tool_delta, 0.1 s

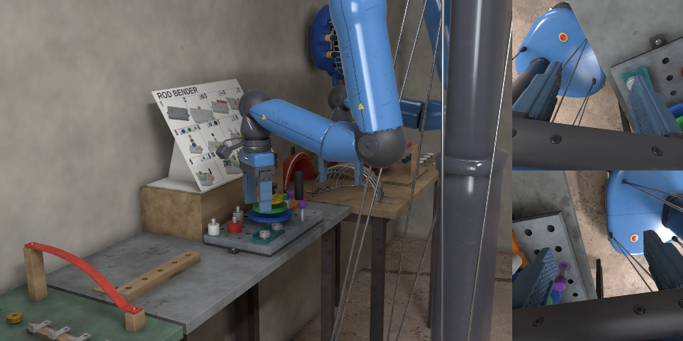R 225 407 1572, 0 100 0, 87 0 -50, 94. L -6 387 1293, 0 100 0, -40 0 92, 74. Base. Camera 546, -1 23 97, 100 2 0

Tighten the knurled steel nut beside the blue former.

R500500500 L466538519500499499469 B500500500
